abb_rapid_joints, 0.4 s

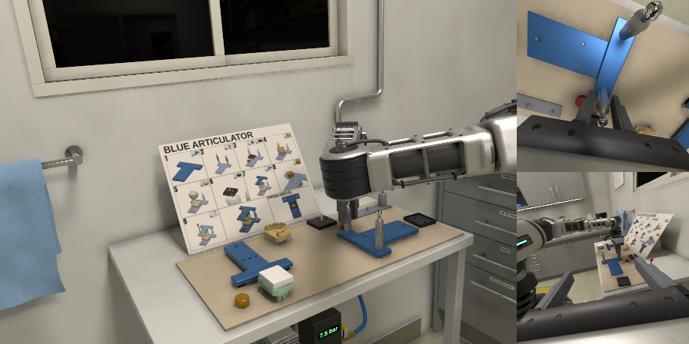R joints 22 26 8 124 -69 89 -37, 342 -116 270, 0 99 -15, 100 1 6, 110. L joints 71 65 -73 104 -98 91 -130, 428 322 70, 1 0 -100, -21 98 0, 29. Torso joints 441. Base. Camera -372 860 474, 90 -34 -28, -38 -92 -8
T_ROB_R: MoveAbsJ [21.6,25.5,8.1,124.3,-69.0,89.1,-37.1], vmax, fine, tool0;
T_ROB_R: g_MoveTo 110.0;
T_ROB_L: MoveAbsJ [70.6,64.9,-72.6,104.4,-98.4,91.4,-129.6], vmax, fine, tool0;
T_ROB_L: g_MoveTo 28.9;
Set_torso [441.3];
Set_base [0.0,0.0,0.0];

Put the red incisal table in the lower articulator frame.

T_ROB_L: MoveAbsJ [72.7,65.0,-71.3,104.7,-96.7,94.3,-129.4], vmax, fine, tool0;
Set_base [-0.2,0.0,0.0];
